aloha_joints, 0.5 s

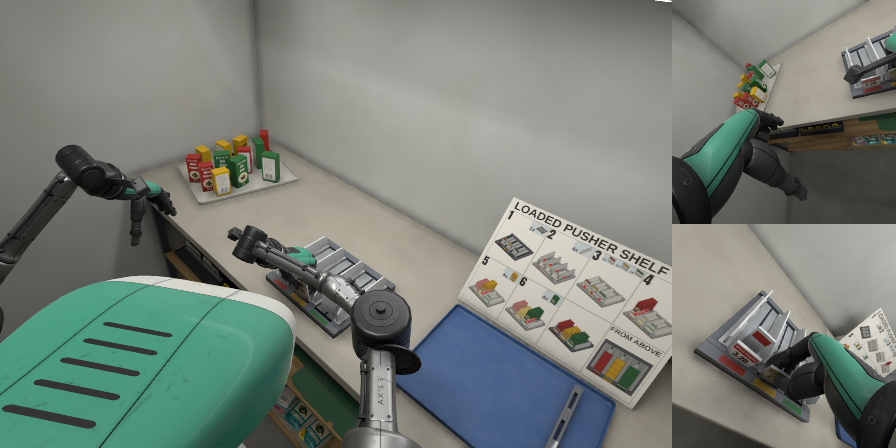R joints 106 -5 -96 67 55 -100 93, 584 69 65, 2 -20 -98, 90 -42 10, 0, tips 16 38 124, 24 54 126, 6 54 125, -10 43 56, -22 42 51. L joints 57 74 -9 113 75 -97 24, 481 377 228, 0 0 -100, -100 0 0, 96, tips 15 12 123, 21 -106 124, 4 -106 125, -13 -107 122, -28 -104 102. Torso joints 189. Base. Camera -56 -194 772, 77 22 -60, 32 -95 6
[0.992, 1.288, -0.150, 1.966, 1.315, -1.685, 0.424, 1.00, 0.015, 0.012, 0.123, 0.021, -0.106, 0.124, 0.004, -0.106, 0.125, -0.013, -0.107, 0.122, -0.028, -0.104, 0.102, 1.842, -0.092, -1.679, 1.177, 0.961, -1.737, 1.616, 0.00, 0.016, 0.038, 0.124, 0.024, 0.054, 0.126, 0.006, 0.054, 0.125, -0.010, 0.043, 0.056, -0.022, 0.042, 0.051, 0.189, 0.000, 0.000, 0.000]

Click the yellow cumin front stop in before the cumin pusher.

[0.998, 1.284, -0.155, 1.966, 1.312, -1.688, 0.424, 1.00, 0.015, 0.012, 0.123, 0.021, -0.106, 0.124, 0.004, -0.106, 0.125, -0.013, -0.107, 0.122, -0.028, -0.104, 0.102, 1.823, 0.002, -1.650, 1.310, 0.927, -1.684, 1.721, 0.00, 0.022, 0.073, 0.106, 0.020, 0.036, 0.117, 0.005, 0.039, 0.117, -0.010, 0.042, 0.057, -0.021, 0.041, 0.051, 0.189, 0.000, 0.000, 0.000]
